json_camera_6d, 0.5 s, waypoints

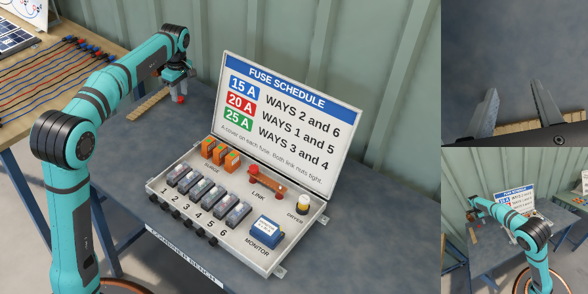R -145 -186 1533, 1 72 70, -58 57 -58, 42. Camera 1032, -1 -71 -70
{"arm": {"position": [-0.145, -0.186, 1.533], "rotation": [0.814, 0.397, -0.424, -0.581, 0.572, -0.579], "gripper": 0.042}}

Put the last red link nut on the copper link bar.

{"arm": {"position": [-0.156, -0.215, 1.621], "rotation": [0.818, 0.393, -0.419, -0.574, 0.580, -0.578], "gripper": 0.042}}
